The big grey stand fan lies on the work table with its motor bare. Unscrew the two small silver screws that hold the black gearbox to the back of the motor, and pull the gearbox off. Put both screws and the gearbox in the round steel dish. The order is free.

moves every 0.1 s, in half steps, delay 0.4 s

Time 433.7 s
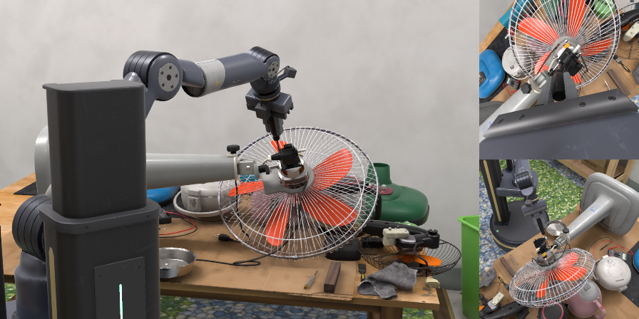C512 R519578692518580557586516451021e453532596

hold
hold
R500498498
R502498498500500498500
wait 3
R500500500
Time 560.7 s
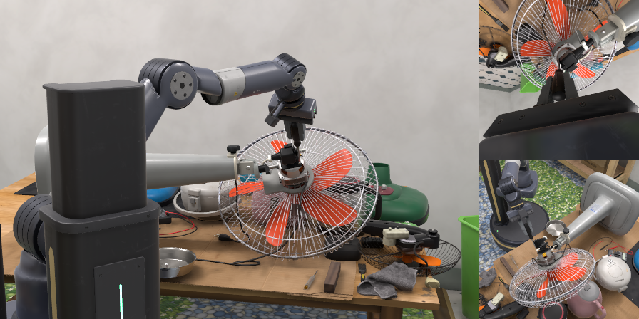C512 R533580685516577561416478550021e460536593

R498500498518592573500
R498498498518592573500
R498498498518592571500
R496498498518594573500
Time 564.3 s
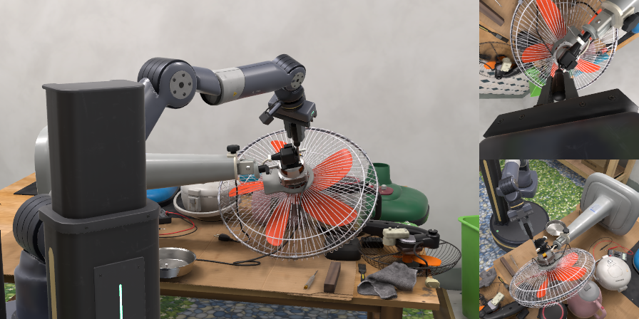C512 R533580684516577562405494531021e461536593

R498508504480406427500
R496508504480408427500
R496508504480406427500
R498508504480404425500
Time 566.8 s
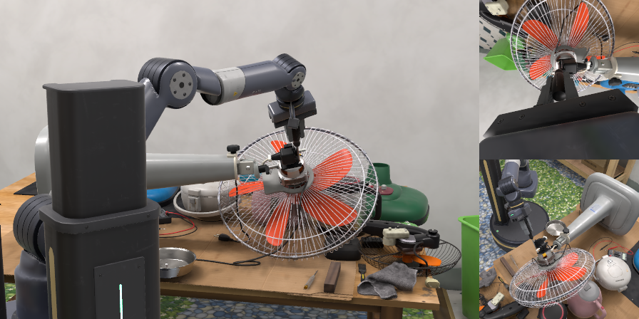C512 R533580684515578561402519500021e461536593

R498498498518592573500
R498500498518594573500
R498498498518592573500
R498498498520594573500
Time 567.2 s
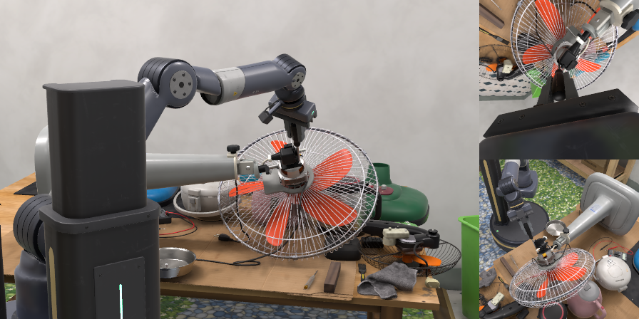C512 R533579684516577561429465562021e460535593

R498498498518592571500
R496498500518594573500
R498498500518592573500
R498498498520594575500
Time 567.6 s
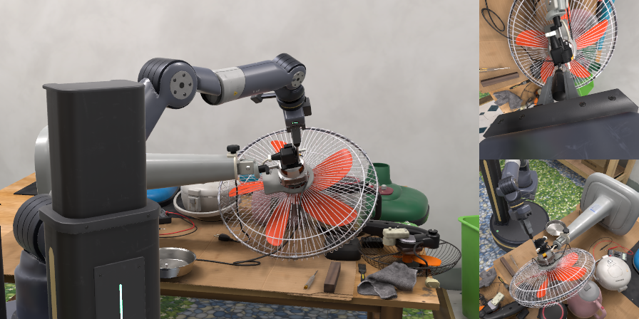C512 R533580684516578561510438578021e460536593

R498500498520594573500
R496498500518594571500
R496498500518592573500
R498498500518592571500
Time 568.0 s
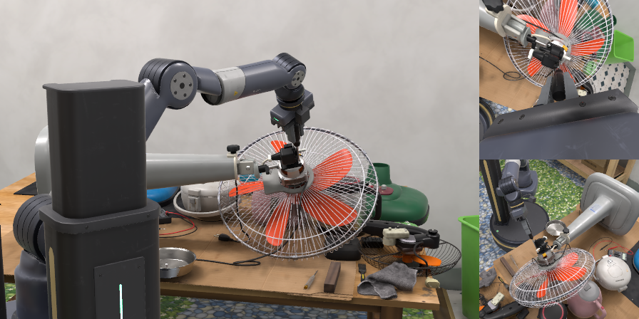C512 R533580684515578560583457535021e461536593

R498498498516586567500
R496498500511556544500
hold
hold
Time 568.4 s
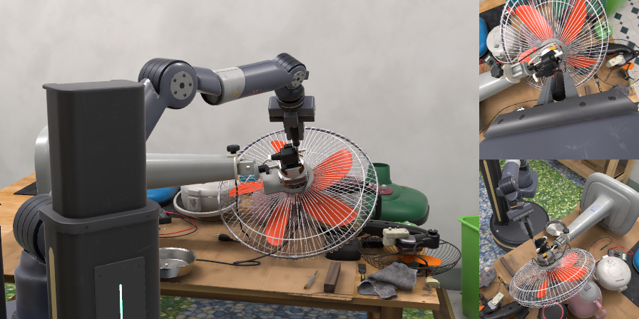C512 R533580684515578560594508467021e461536593

hold
R500502502
R502506504500494496500
R502506506493462470500
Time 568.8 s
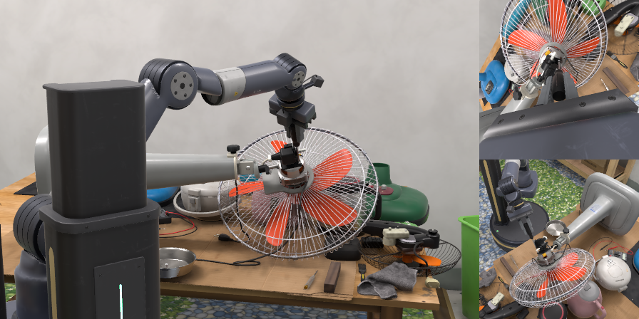C512 R532580684514578560580527446021e461536593

R500506506486428441500
R500506506484412427500
R500506504484406425500
R502506506482404425500
R500506506482404425500
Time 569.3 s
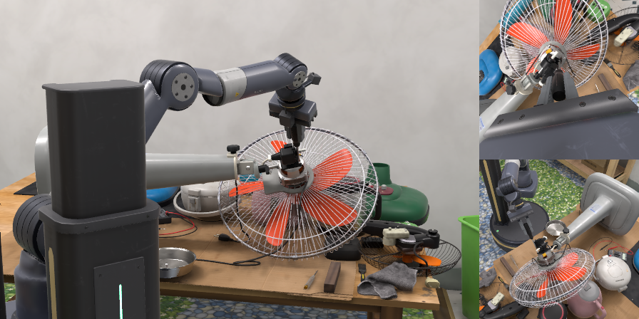C512 R533580684514579560595506469021e461537594

R500506506482406427500
R500506506482404427500
R498506506482406427500
R498506506482404427500
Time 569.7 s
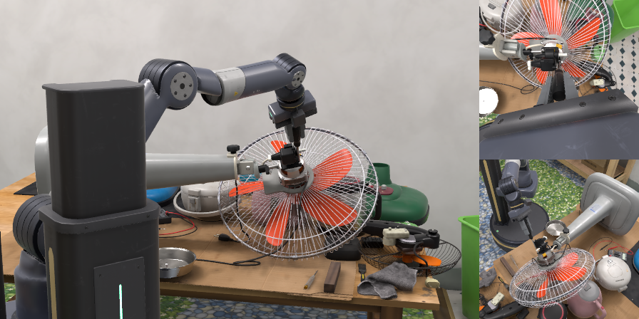C512 R533580684516578560581455537021e461536593

R498506506480404427500
R498506506480406429500
R496508506482404427500
R496508504482404427500
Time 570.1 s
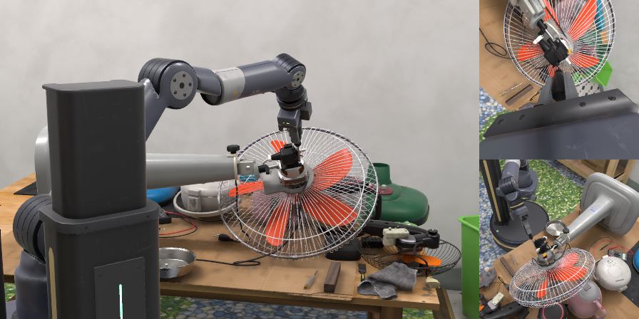C512 R533580684517578561506438578021e461536593

R496508504480404425500
R496508504480406427500
R498508504478406427500
R498508504478406427500
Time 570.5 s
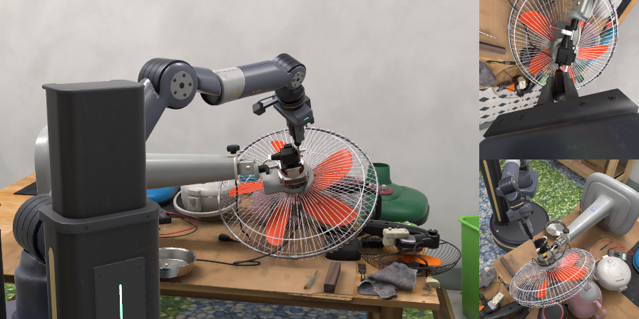C512 R533579684516577562426467559021e461536593

R498508504480408427500
R498510502480406425500
R498508502480404425500
R500508502480406425500
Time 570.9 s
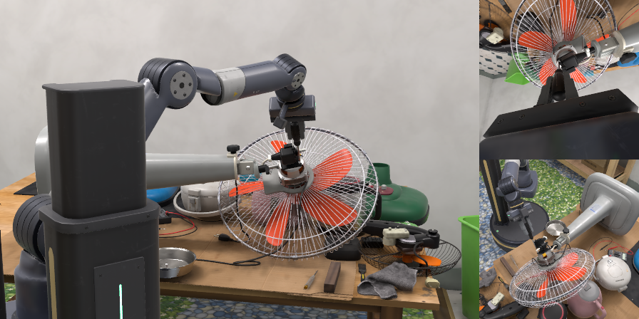C512 R533579685515577562402522497021e461536593

R500508502480408427500
R500508502480408425500
R500508502481406423500
R500508504482412429500
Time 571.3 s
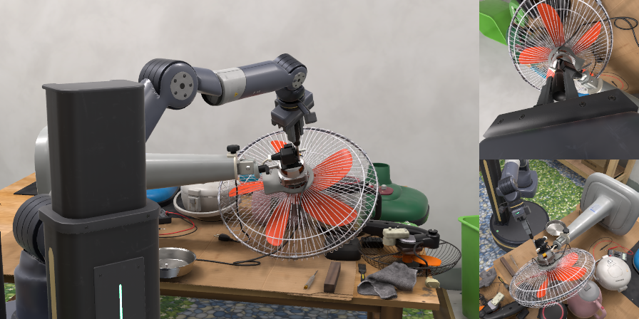C512 R533579685514577562452560436021e461536593

R500508504489446456500
R500508504497482484500
hold
hold
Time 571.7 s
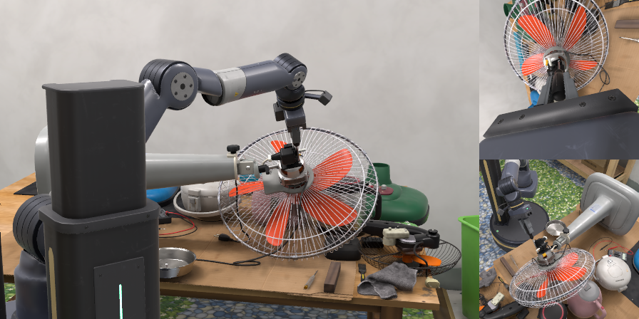C512 R533580684514578561535554423021e461537593

R502502502
R500498500500506504500
R500496498507538528500
R500496500514574557500
R500496500518590569500
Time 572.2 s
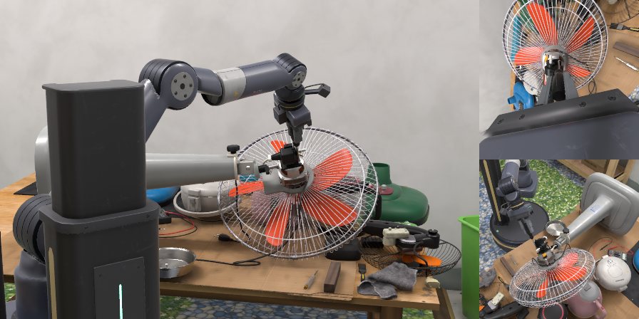C512 R532580684514578561545550426021e461536593

R498498500518590571500
R498498498518592573500
R500498498518592573500
R500498498518594573500
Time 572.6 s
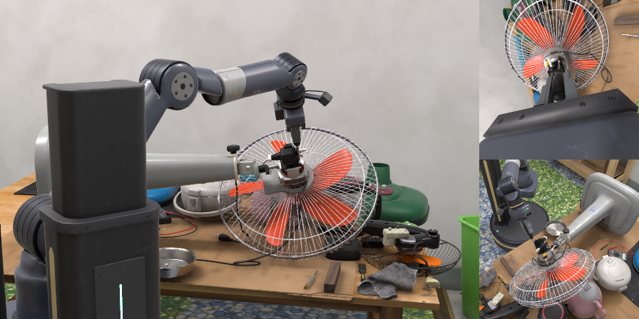C512 R533579685514578561489563423021e461536593

R498498500518594573500
R498498500518592573500
R498498498518592573500
R500498498520594575500
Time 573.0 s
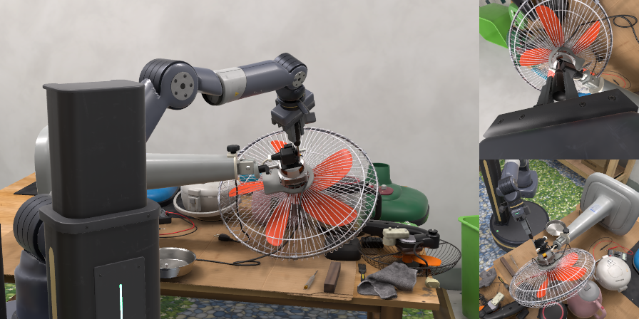C512 R533579684515577562416543466021e461536593

R498498498518594573500
R498500498518594573500
R498498498518592571500
R498498498520594573500
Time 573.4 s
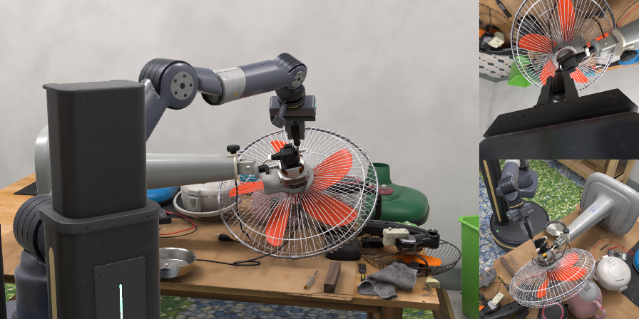C512 R533579684515577562406491534021e461536593

R498498498520594573500
R498498498518594573500
R498498500518592573500
R498498500520594573500
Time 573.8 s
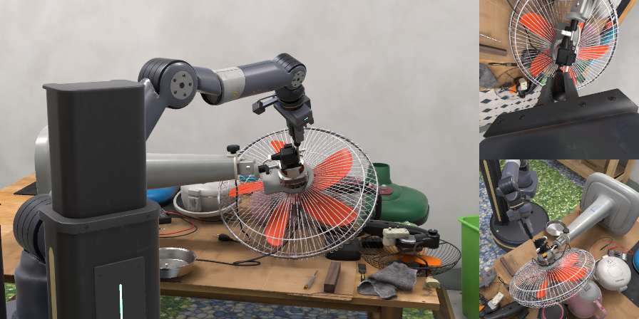C512 R533579684516578561466446577021e460536593

R498500498520594575500
R498498498518594573500
R498498498518594573500
R496498500518594573500
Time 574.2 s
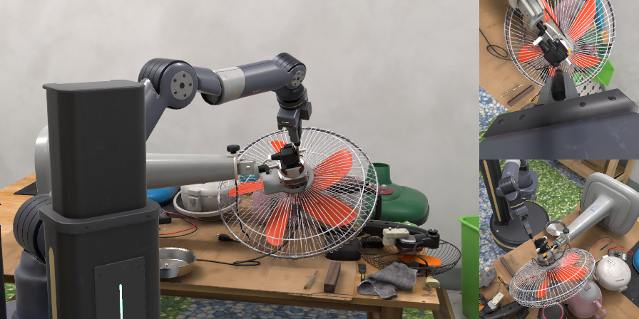C512 R533580684516578561552441562021e461536593

R496498500518594573500
R498498500518592573500
R498498500518586567500
R498498498511554542500
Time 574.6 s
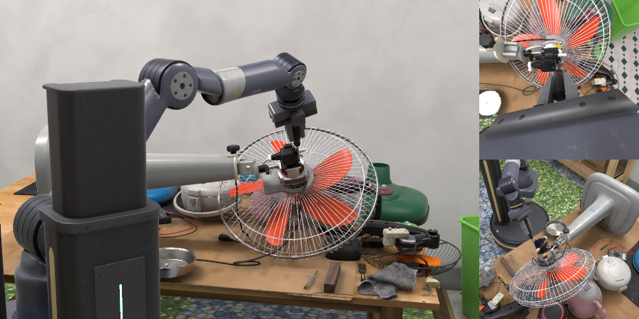C512 R533580684515578560598481500021e461536593

R498496500504520514500
R498498500
hold
hold
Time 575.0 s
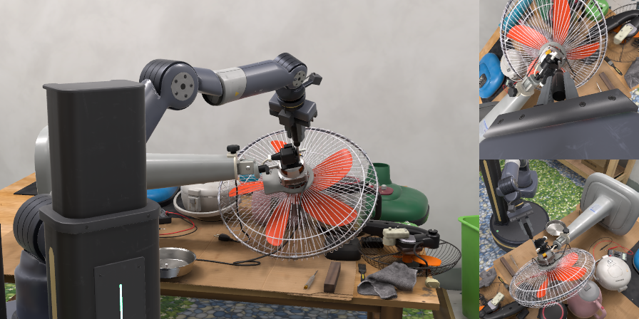C512 R533580684514578560581527447021e461536593

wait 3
R498502502
R498506504500494496500
R498508504493462470500
R500508504486426443500
R500508504482410431500
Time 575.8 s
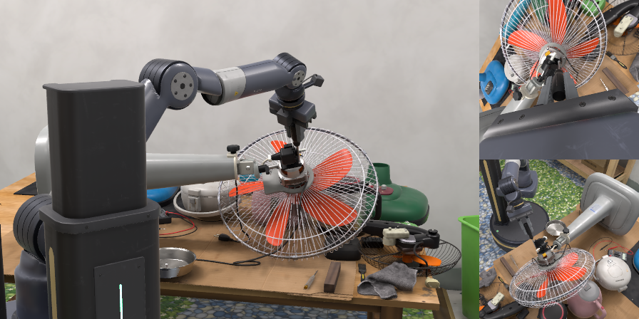C512 R533580684515578560579527446021e461536593

R500508504482406427500
R498508504482406427500
R498506504480406427500
R498506504480406427500
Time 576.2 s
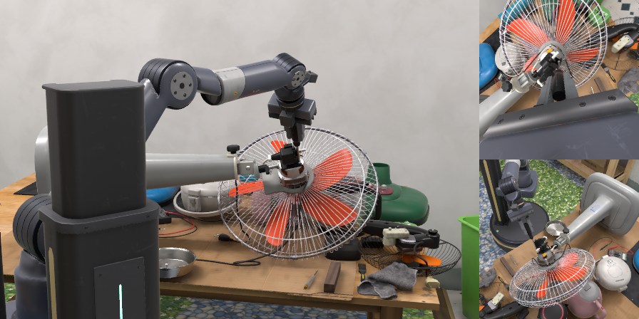C512 R533580684515578560597499478021e461536593

R498506504480404425500
R498508504482406427500
R500506504480406427500
R500506506480404427500
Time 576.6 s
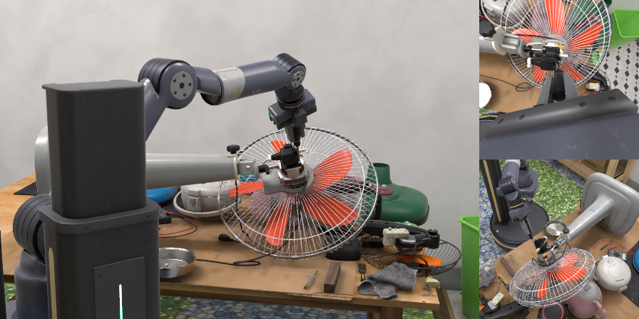C512 R533580684516578560574450545021e460536593

R498506504480404427500
R498508504480406427500
R498508504480406427500
R498508504480406425500
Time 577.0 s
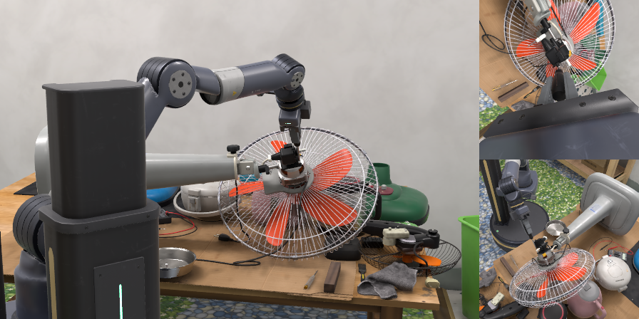C512 R533579684516577561495439579021e461536593

R498508504480404425500
R498508506480406427500
R498508504480406425500
R498508504480406425500
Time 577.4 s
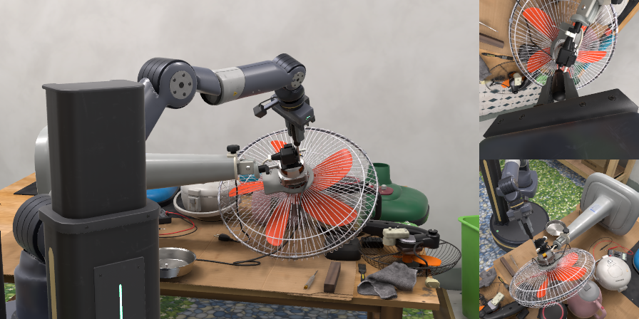C512 R533579684516577562420473553021e460535593

R498508504480404425500
R498508504480406427500
R498508504480406425500
R498508504480406425500
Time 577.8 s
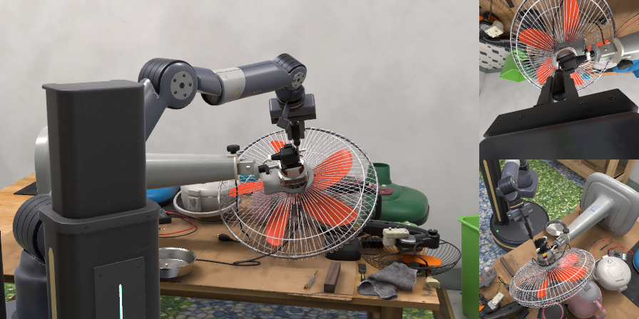C512 R533579684515577562405528488021e461536593

R498508504482406427500
R498508504482406427500
R498508504484414433500
R498508504489444456500
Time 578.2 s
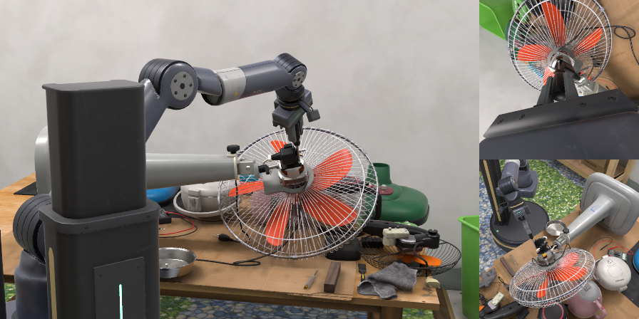C512 R533579684514578561462562431021e461536593

R498508504497478484500
hold
hold
R498502502
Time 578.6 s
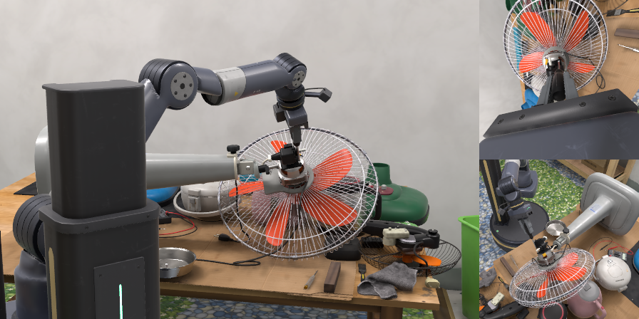C512 R533579684514578561540552424021e461536593

R498498500500506504500
R498496500507536528500
R498496500512566552500
R500498498516580565500
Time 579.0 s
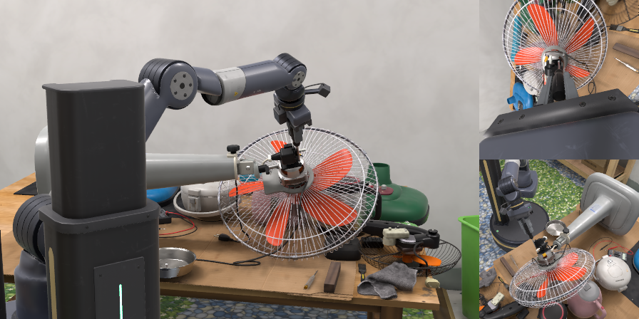C512 R533579684514578561545550426021e461536593

R498498500516584567500
R498498500516584565500
R498498500516586565500
R500498498516586567500
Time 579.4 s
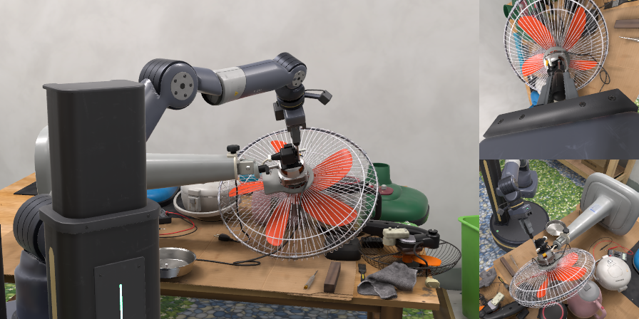C512 R533579684514578561495562422021e461536593

R500498498516586567500
R500498498516584565500
R498498500518584565500
R498498500518584567500
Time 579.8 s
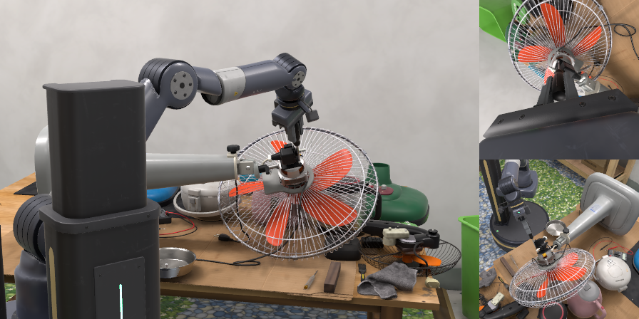C512 R533579684515578561424549457021e461536593

R498498498516578563500
R498498498509548538500
hold
hold
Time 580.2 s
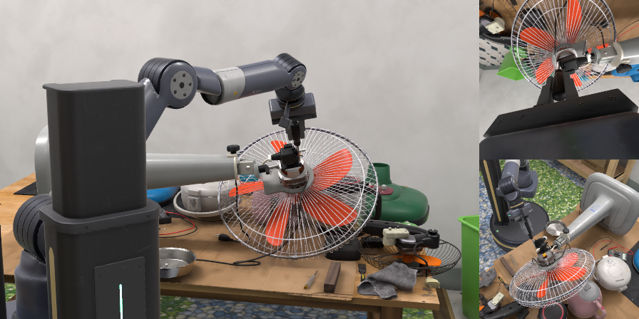C512 R533579684515577562402504519021e461536593

hold
R500502502
R500506504500496496500
R498506504495466472500
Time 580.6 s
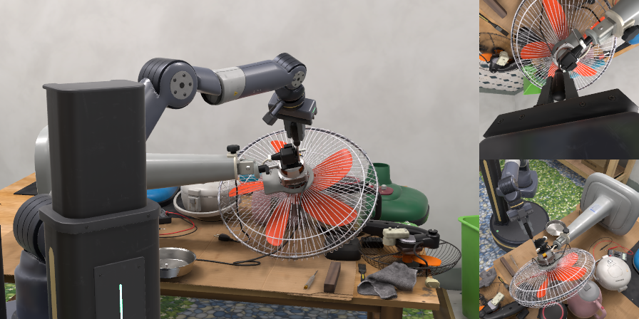C512 R533579684515578561409487539021e461536593

R498506506488434448500
R498506506484418435500
R498506506484414433500
R498506504484414433500
R498506504484414433500
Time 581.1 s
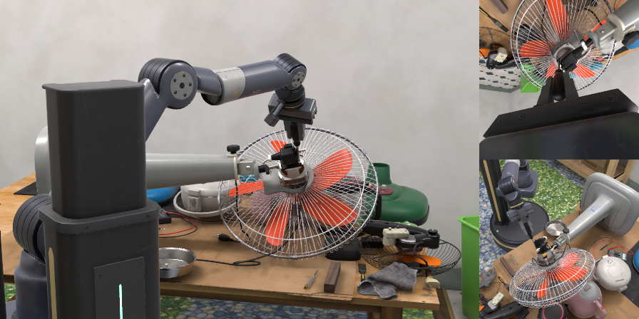C512 R533579684515577562403501523021e461536593

R498508504484412431500
R498508504484412431500
R496508504484416435500
R496506506482416435500
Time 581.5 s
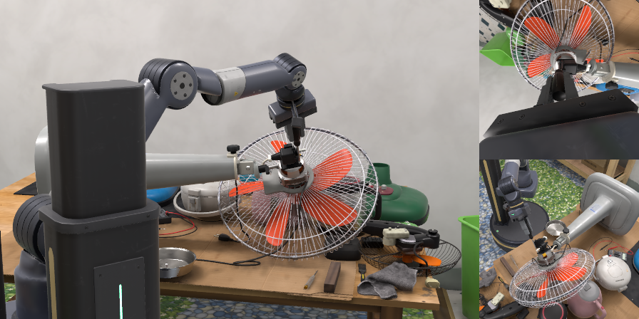C512 R533579684515578561420546461021e461536593

R496508504482414433500
R498508504484420439500
R498508504489448464500
R498508504496480486500
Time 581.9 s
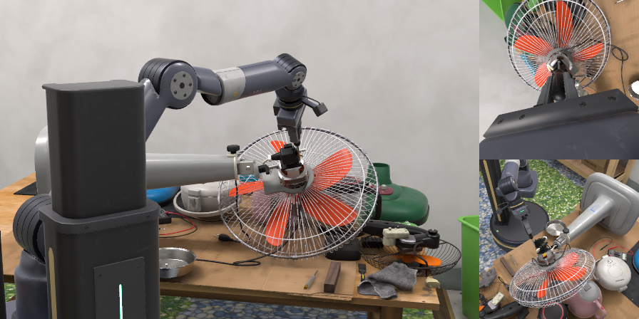C512 R533579684515578561488563423021e461536593

hold
hold
R498504502
R496502500
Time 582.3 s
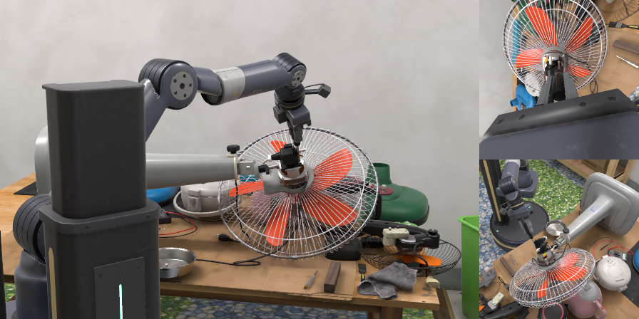C512 R533579684515578561545550425021e461536593

R496498498
R496494496
hold
hold
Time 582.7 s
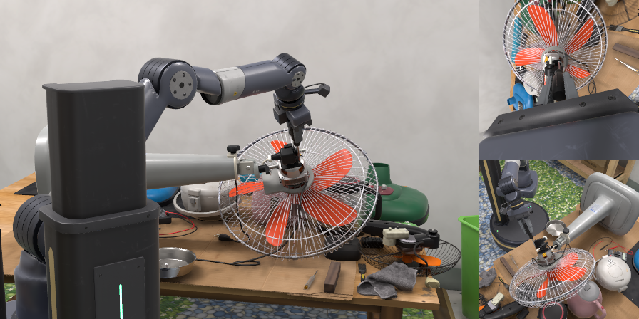C512 R533579684515578561545550426021e460535593

hold
R498494496
R500490492
R511488482500504504500
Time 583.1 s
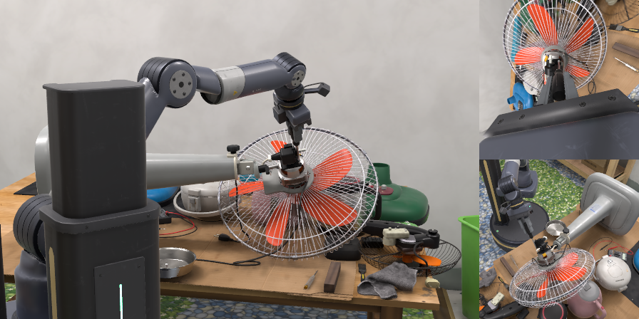C512 R532579684514578561545550426021e460535593

R521488475502512510500
R531502469505536528500
R535516465509560544500
R537526463510570552500
R537526461512572552500
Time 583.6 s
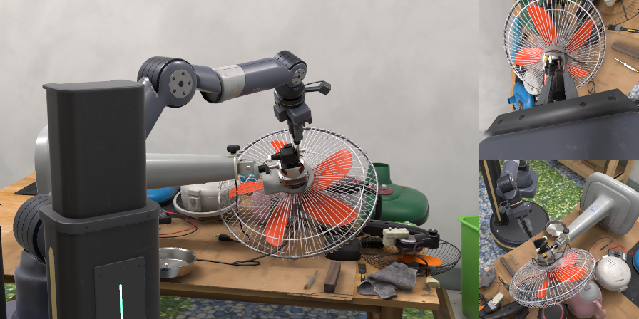C512 R534577681514578561542551425021e462535591

R535526463512572552500
R535526463510574552500
R535528463510574552500
R535530465512574552500
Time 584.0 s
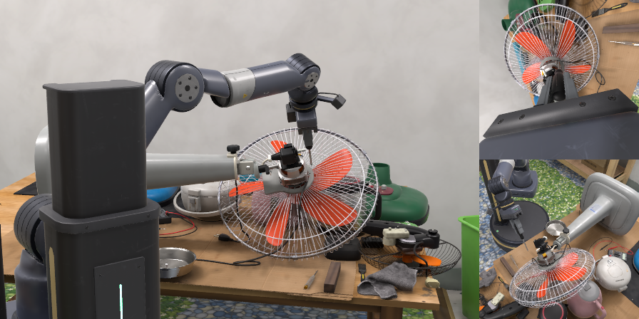C512 R542581674514579560489561422021e466537589

R533530465514574553500
R531530467514572551500
R529530469514572551500
R529532471514574553500
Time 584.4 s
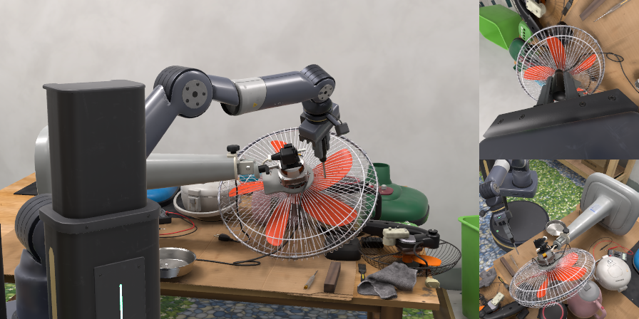C512 R550588666515580558429550450021e471540587

R529534471514574553500
R527534475514570551500
R523534477516572553500
R523536479516572553500
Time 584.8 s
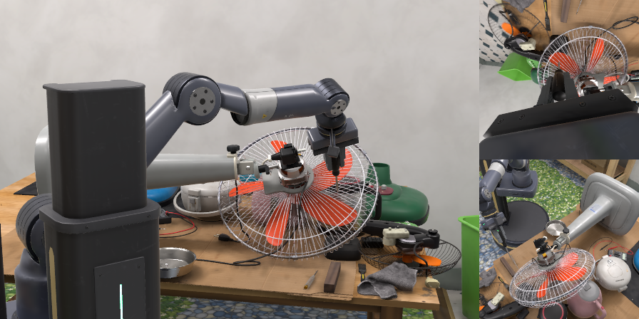C512 R558595659516580558402518503021e475544584

R521536481516572555500
R519538485516570553500
R516538489518572555500
R514538492518570555500
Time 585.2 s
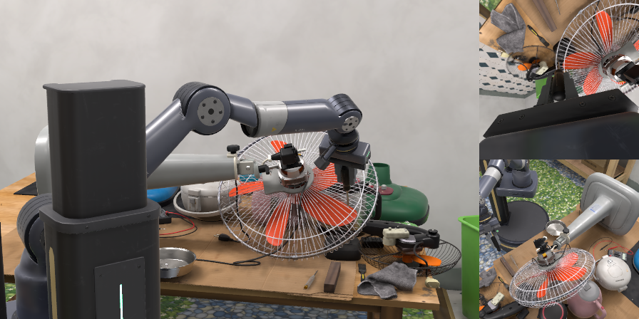C512 R564603654516580558419477554021e479548583

R512538496518568555500
R510538500518570557500
R508540506520570559500
R506538510520566559500
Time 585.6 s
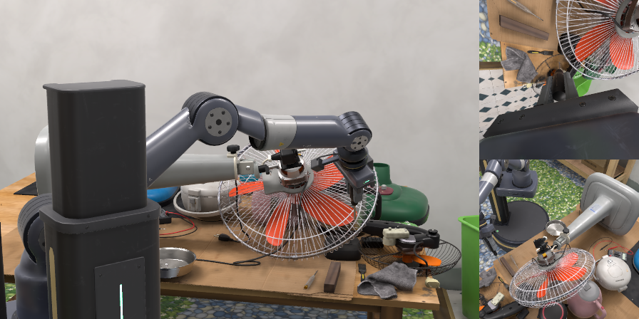C512 R568611651515579560472445579021e484554582

R502542514520564561500
R497540520518562561500
R493540526518562563500
R491540532520562565500
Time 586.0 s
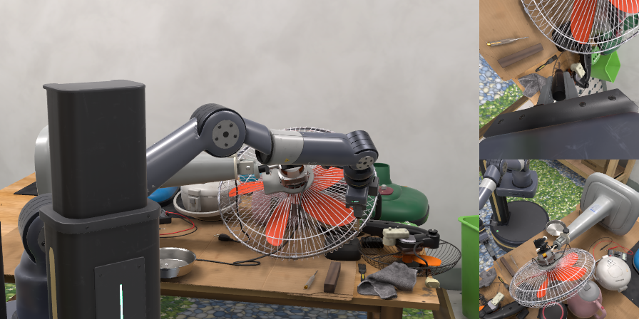C512 R571620652513576564539437567021e487560582

R487540538520560567500
R485540540518554565500
R487546536513538544500
R493552528507518522500
